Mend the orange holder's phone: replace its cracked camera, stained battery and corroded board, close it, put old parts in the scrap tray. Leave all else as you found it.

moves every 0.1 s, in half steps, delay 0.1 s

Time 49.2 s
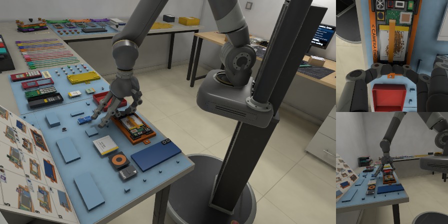C534 R467626425498600499422498438000t500488658i530614666m500509660r470617663e524479448

R500500502495500495500t500518487i500496503r500492506
R500500502495500495500i500499500r500492505
R500498502495500495500i500501499r500492505
Rr500492505
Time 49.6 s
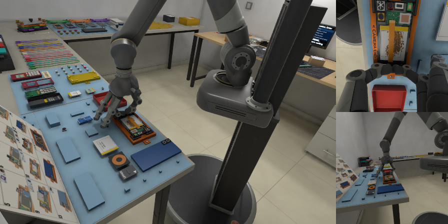C534 R467626425502600495422498438000t500488658i530607670m500509661r470607670e523480451

Ri500495503r500492505
R500496500
hold
hold
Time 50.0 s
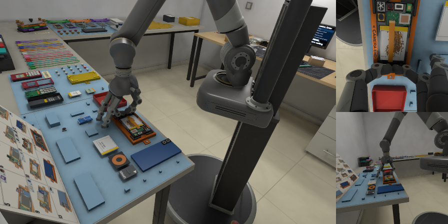C534 R467625425502600495421498438000t500488658i530603673m500509661r470600675e523480451

R502494500
Ri500498501
hold
R500500500
